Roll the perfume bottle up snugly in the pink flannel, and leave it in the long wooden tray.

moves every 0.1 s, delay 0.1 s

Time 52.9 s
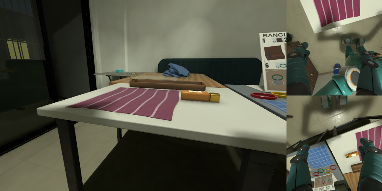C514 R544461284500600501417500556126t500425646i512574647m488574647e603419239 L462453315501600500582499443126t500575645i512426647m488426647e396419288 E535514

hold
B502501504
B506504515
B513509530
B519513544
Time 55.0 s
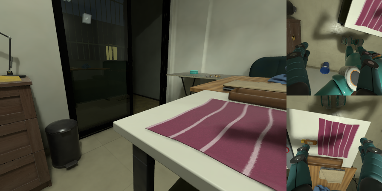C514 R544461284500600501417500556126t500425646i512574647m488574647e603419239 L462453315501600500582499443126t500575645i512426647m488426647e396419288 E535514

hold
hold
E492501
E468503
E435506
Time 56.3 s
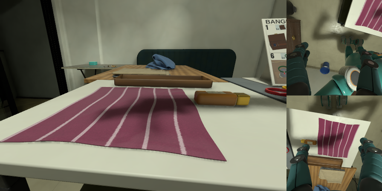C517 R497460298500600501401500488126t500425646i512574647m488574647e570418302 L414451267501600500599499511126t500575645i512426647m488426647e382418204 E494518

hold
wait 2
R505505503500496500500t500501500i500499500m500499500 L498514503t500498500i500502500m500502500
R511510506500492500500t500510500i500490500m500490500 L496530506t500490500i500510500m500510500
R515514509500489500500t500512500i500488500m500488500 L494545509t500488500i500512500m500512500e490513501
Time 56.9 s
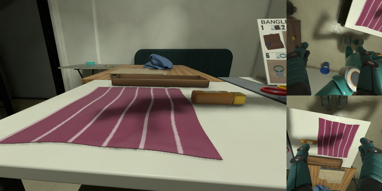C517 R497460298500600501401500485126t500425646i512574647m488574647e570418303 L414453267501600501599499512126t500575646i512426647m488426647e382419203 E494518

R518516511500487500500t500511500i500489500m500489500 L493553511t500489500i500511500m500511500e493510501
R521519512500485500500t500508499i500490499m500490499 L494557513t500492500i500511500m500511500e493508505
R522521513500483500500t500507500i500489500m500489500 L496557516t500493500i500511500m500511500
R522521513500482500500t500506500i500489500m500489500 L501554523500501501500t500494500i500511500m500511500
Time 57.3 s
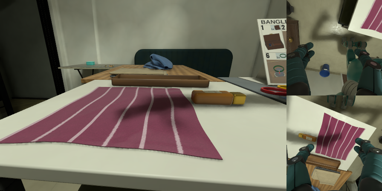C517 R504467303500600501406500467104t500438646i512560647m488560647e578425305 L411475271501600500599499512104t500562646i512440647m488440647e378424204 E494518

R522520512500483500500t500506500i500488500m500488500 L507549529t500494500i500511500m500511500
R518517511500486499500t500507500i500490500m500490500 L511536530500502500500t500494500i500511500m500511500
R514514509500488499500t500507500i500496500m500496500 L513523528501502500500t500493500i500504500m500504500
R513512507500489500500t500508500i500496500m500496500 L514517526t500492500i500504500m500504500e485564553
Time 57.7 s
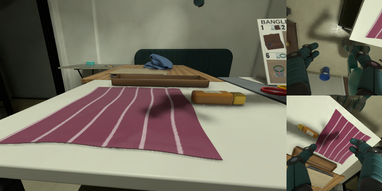C517 R513476308500600501417500445084t500446646i512546647m488546647e587432306 L414495282501600499600499510084t500554646i512453647m488453647e369436222 E494518

R515513508500488500500t500508500 L519515531501501500500t500491500i500503500m500503500e498552556
R519517510500486500500t500502500i500494500m500494500 L526512540500503500500t500501500e510544565
R521520512500484500500t500502500i500499500m500499500 L531510546500504501500t500501500e520532566
R522521513500482500500t500502500 L534509548500504501500t500498500e526515560
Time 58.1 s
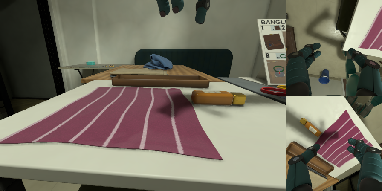C517 R520482312500600501428500430072t500454646i512543647m488543647e594438305 L422502296501600500600499507071t500546646i512457647m488457647e367460247 E494518

R522520513500482500500t500508499i500495499m500495499 L535507549500504500500e530501553
R522521512500482500500t500501500i500501500m500501500 L534507549500503500500t500495500e532501548
R522520513500482500500t500501500 L534507550501503500500t500495499i500505499m500505499e536499545
R523521513499482500500t500498500 L534508550501504500500t500488499i500511499m500511499e537499540
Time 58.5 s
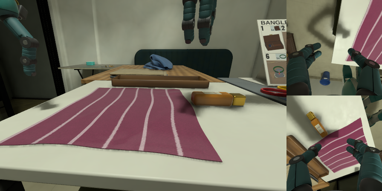C517 R529491318499600501449500414064t500458645i512539646m488539646e602444303 L436505317500600499600500502069t500545646i512458647m488458647e380464271 E494518

R523519513500482500500 L533506550501504500500t500499500i500499500m500499500e539499536
R522521512500482500500 L533508549501504500500t500502500
R521520512500483500500 L534508550501504500500
R520518512501485500500e512506491 L534507550501503499500i500497500m500497500
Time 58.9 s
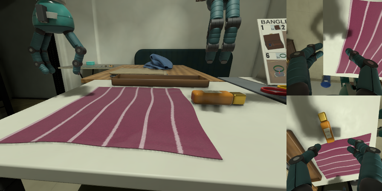C517 R539500323500600499474499403069t500456645i512542647m488542647e610449299 L451508339499600499600501496061t500540646i512461647m488461647e397463288 E494518

R518516510501487500500e511503491 L532507546501503499500
R514513508500489500500 L527506539501503499500
R510509505500493500500 L518505528501502500500
R505504503500497500500 L508502514
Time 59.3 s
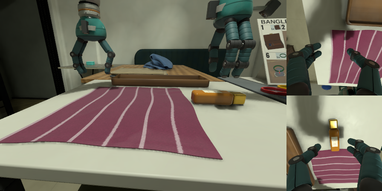C517 R546507328500600500494500400069t500456645i512542647m488542647e614451296 L464511358499600499600501492067t500542645i512458647m488458647e419463300 E494518

R501501501
hold
hold
R498504499t500508500i500493500m500493500 L501502500t500492500i500508500m500508500
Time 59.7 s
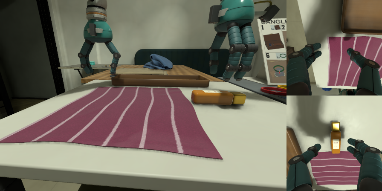C517 R547508329500600500496500400069t500456645i512542647m488542647e615452295 L466511362499600500600501491067t500542645i512458647m488458647e424463301 E494518

R496510498500502500500t500512500i500488500m500488500 L502503501t500488500i500512500m500512500
R496518498t500512500i500488500m500488500 L502504501t500488500i500512500m500512500
R497525498500502500500t500512500i500488500m500488500 L503504501t500488500i500512500m500512500
R498527499t500502500i500499500m500499500 L503504502t500497499i500503499m500503499
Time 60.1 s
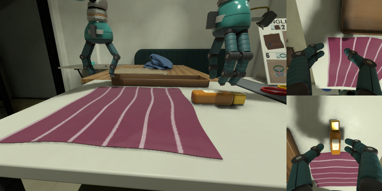C517 R546512328500600500495500400050t500466646i512533647m488533647e614454296 L467512362499600500600501491048t500533646i512468647m488468647e424464301 E494518

R499525500t500507499i500494499m500494499 L503504502t500489497i500509498m500509498
R500517500t500503500i500496500m500496500 L503505502t500499500i500501500m500501500
R500510500t500505500i500495500m500495500 L503505501t500491498i500507499m500507499
R500504500t500504500i500495500m500495500 L502504501t500501502i500501501m500501501
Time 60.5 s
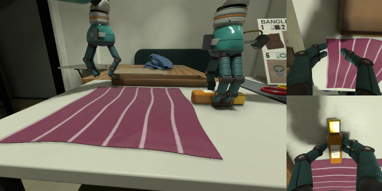C517 R546522328500600500494500400037t500473645i512527647m488527647e614458297 L468514363499600500600501491031t500524644i512476646m488475646e426465301 E494518

Rt500506499i500496499m500496499 L502503501t500496500i500504500m500504500
Rt500512496i500491497m500491497 L502503501t500491497i500508498m500508498
Rt500514495i500490497m500490497 L502502501t500502500i500499500m500499500
Rt500512496i500491497m500491497 Lt500504501
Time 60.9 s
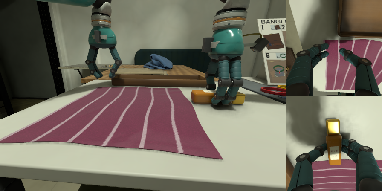C517 R546523328500600500494500400032t500475645i512525647m488525647e614458297 L469516363499600500600501491024t500520644i512479646m488479646e427465302 E494518

R500500500t500513496i500490497m500490497
Rt500512497i500491498m500491498 Li500498501m500498501
hold
hold
R500486500t500511497 L500502500t500498500i500501500m500501500
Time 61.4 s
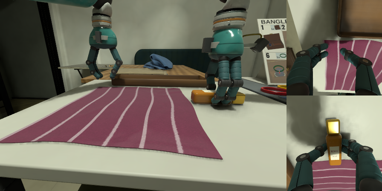C517 R546523328500600500493500400031t500476645i512524646m488524646e614458297 L469516363499600500600501491030t500524645i512477646m488477646e427465302 E494518

R497472500t500510497m500492498 L500504500t500495499i500504499m500504499
R482470503t500509497i500492498e486487511 L499505500t500499500i500502500m500502500e500503500
R464477505 L499505500i500501500m500501500e500502500
R450488506500501499500i500493498m500493498 L500506500
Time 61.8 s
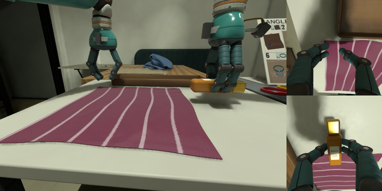C517 R543514328500600500493500400031t500476645i512524646m488524646e612455298 L469517363499600500600501491025t500521645i512479646m488479646e427466302 E494518

R444497507t500508497 L500507500i500499500m500499500
R441500508500501500500 L500507500
R441501508e448503523 L500507500
R442502507500501501500e448501518 L500507500
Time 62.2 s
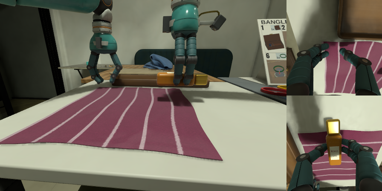C517 R520512331501600500492500400032t500476645i512524646m488524646e592456311 L469520363499600500600501491027t500522645i512478646m488478646e427468301 E494518

R446504506t500511497i500492498m500492498 L500507500
R461512504501501500500 L500505500
R477520503 L500505500
R490523502 L500504500
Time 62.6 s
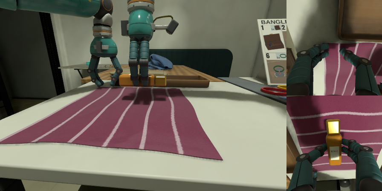C517 R498514333501600499491500400031t500476645i512524646m488524646e571458317 L469523363499600500600501491027t500522645i512478646m488478646e427469301 E494518

R497522501 L501503500
R500514500
L500500500
hold
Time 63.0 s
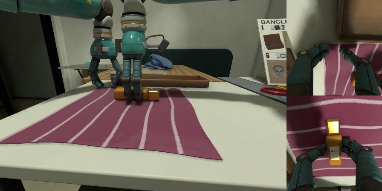C517 R495523333500600500490500400031t500476645i512524646m488524646e568463317 L469524363499600500600501491027t500522645i512478646m488478646e427470301 E494518

hold
Rt500507498i500494499m500494499 L500501500
R500498499t500502500i500498500m500498500 L500502500
R500493499t500499500i500501500m500501500 L500503500
R500488500t500498500i500502500m500502500 L500503500
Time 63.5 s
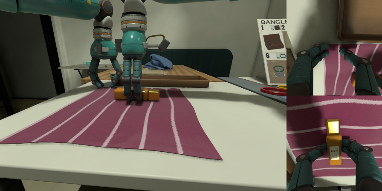C517 R495522333500600500491500400033t500475646i512525647m488525647e568463317 L469524364499600500600501491027t500522645i512478646m488478646e427470301 E494518

R500480501t500497500i500503500m500503500 Lt500501500
R500474502500501500500t500496500i500504500m500504500 Lt500502501
R503475507500504500500t500494500i500505500m500505500e500485499
R508481514500509500500e504485498
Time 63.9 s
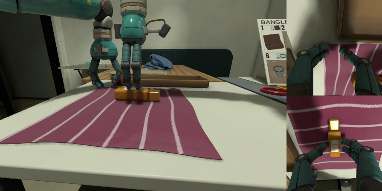C517 R495513334500600500489500401040t500471646i512528647m488528647e568459317 L469524364499600501600501491027t500522645i512478646m488478646e427470302 E494518

R517492519500522500500t500497500 Lt500502501
R524502521500535500500 Li500500501
R528509522499542500500 Lt500502501
R528508522500543500500
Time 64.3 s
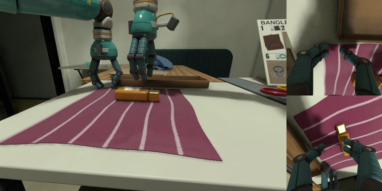C517 R503511342500600500453500412047t500468646i512531647m488531647e573456316 L469525364499600501600501491027t500522645i512478647m488478646e427470301 E494518

R527507522500543500500 Lt500503501
R527507521500543500500e516499496
R527508521500543500500
R527507521500542500500
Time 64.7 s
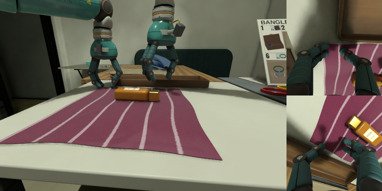C517 R514514351499600499409499458047t500468646i512532647m488531647e580457315 L469524364499600501600501491027t500522645i512478647m488478646e427470302 E494518

R525507521500538500500 Lt500503501i500499500
R522506517500531499500
R513504510500518499500
hold
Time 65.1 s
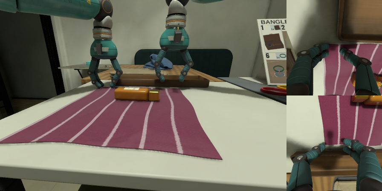C517 R524517359499600500400499508047t500468646i512532647m488531647e584459314 L469524364499600501600501491027t500523645i512478647m488478646e427470302 E494518

hold
Lt500504501
Rt500504500i500495500m500495500
R498502500t500505500
R497505499t500505500i500495500m500495500 L500503500499500499500i500499500
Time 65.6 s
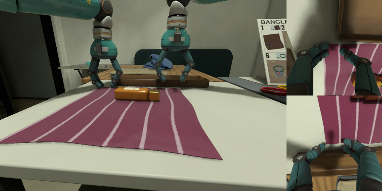C517 R525517359499600500400499509046t500468646i512531647m488531647e585459314 L469524364499600501600501491028t500523645i512478647m488478646e427470302 E494518

R497510499t500505500i500494500m500494500
R498514499t500505500i500495500m500495500
R499515500t500506499i500495499m500495499
R499513500t500502500i500498500m500498500e500503500
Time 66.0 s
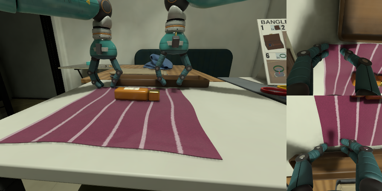C517 R523521359499600500400499509033t500474646i512524647m488524647e584461314 L469524364500600500600500491028t500524646i512478646m488478646e427470302 E494518

R500509500t500505499i500496499m500496499
R500505501t500500501i500499500m500500501
Ri500501500m500501500 Lt500502501
R500504500t500498501
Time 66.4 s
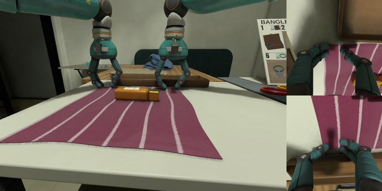C517 R523524359499600500400499509025t500478645i512521646m488521646e584461314 L469524364500600500600500491028t500524646i512478646m488478646e427470302 E494518

Ri500501500
hold
Rt500503500i500496500m500497500 Lt500497500i500503500m500504500
R500504500t500504500 L501503500t500495500i500504500
R499503501i500496500m500496500 L502503500t500494500m500504500
R497503501t500504500i500496500m500496500 L502503500t500494500i500504500m500504500
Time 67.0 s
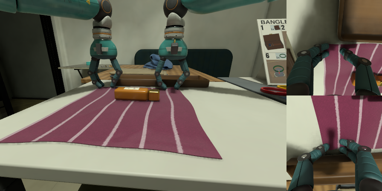C517 R523524359499600500400499509023t500480645i512520646m488520646e584461314 L470524364501600500600499491025t500522646i512480646m488480646e427470302 E494518

R497503501500500499500t500504500i500496500 L502503500t500494499i500504500m500504500
R497503501i500496500m500496500 L503503500t500494499i500504500m500504500
R496503501t500504500i500496500 L503503500t500495500i500504500m500504500
R496503501t500504501i500496501m500497501 L503503500t500495500i500504500m500504500
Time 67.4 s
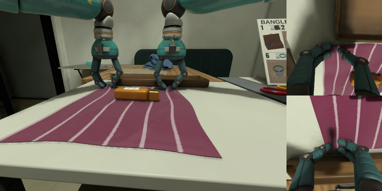C517 R522524359500600500400500509015t500484645i512516646m488516646e582461315 L471524364501600500600499491015t500516645i512484646m488484646e428470302 E494518

R496503501i500496501m500497501 L503503500t500496500i500504500m500504500
R496503500t500504501i500496501m500497501 L503503500t500495500i500504500m500504500
R496503500t500505500i500495500m500496500 L503503500t500496500i500504500m500505500
Rt500505500i500495500m500495500 L502503500t500496500i500504500
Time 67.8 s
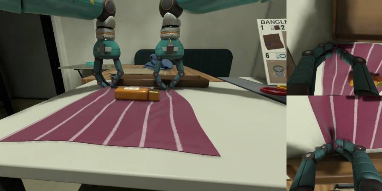C517 R520524359500600500400500509006t500488646i512511647m488512646e581462315 L472524363500600500600500491005t500511645i512488646m488489646e429470302 E494518

R498503501t500505500i500495500m500495500 L501503500t500496500i500504500m500505500
Rt500505500i500495500m500495500 L501503500t500496500i500504500m500505500
Rt500505500i500494500m500495500 Lt500495500i500504500m500505500
R500504500t500501500i500494500m500494500 Lt500495500i500505500m500506500
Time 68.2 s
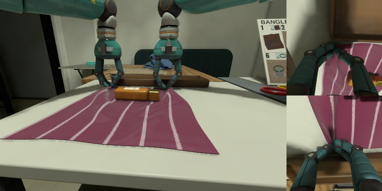C517 R519524359500600500400500509000t500493646i512507647m488508647e580462315 L473524363500600500600500491000t500508646i512492646m488492647e430470302 E494518

R500502499t500500499i500497499m500493499 L499502499501500500500t500499500i500505500m500506500
R501493494503501500500t500507497i500494497m500495498 L498492495504500500500i500506499m500506499
R501481488507500499500t500517492i500488493m500489494 L497481489507500500500t500497499i500505499m500503499
R499472480511500499500t500525487i500482490m500484490 L497473481511501499500t500487494i500508496m500509495
